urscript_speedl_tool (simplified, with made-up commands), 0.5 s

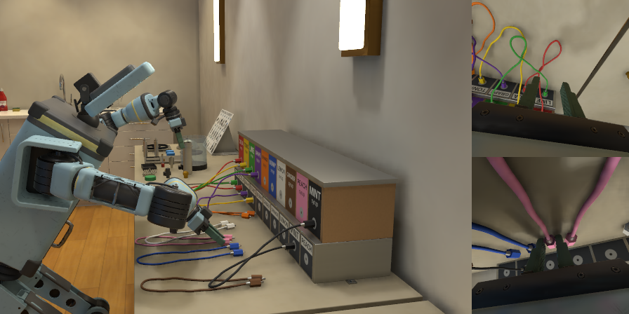R -51 540 1432, 72 69 2, -3 0 100, 20. L -237 328 2020, 26 96 5, -21 1 98, 38. Base. Camera 557, 0 19 98, 100 1 0

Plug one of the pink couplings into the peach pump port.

right: speedl(in_tool([-0.035, -0.007, -0.024, -0.02, 0.00, 0.00]), a=5)
right: rq_move(255)
left: speedl(in_tool([0.000, 0.000, 0.000, 0.00, 0.00, 0.00]), a=5)
left: rq_move(167)
set_base([0.000, 0.000, 0.000])
